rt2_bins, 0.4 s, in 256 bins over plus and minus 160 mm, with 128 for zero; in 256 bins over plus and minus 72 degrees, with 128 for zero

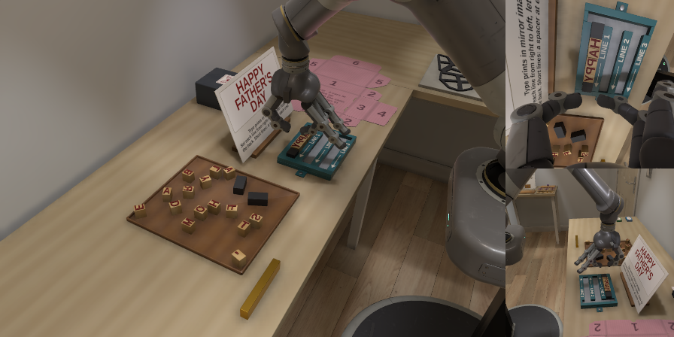R 518 -166 91, -5 -5 -100, -100 2 5, 24, tips 0 -25 158, 30 117 163, 0 22 161, -30 121 160. Camera 294 713 697, 28 -73 -63, -93 -36 0

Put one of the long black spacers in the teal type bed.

0 163 213 126 132 128 140 215 128 128 128 128 130 127 128 128 128 128 128 128
